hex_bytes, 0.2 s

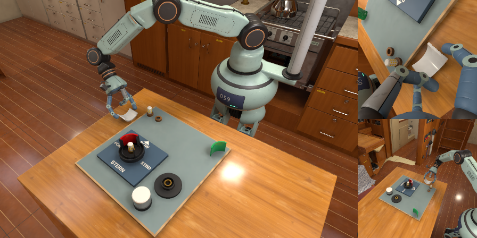R -214 666 778, 48 69 -54, -60 71 36, 80, tips 0 29 102, 50 29 147, -50 28 147. Base. Camera 713, 0 68 73, 100 0 0

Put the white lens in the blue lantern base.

7FB81181D800800800701800800800800800800800800800800800800
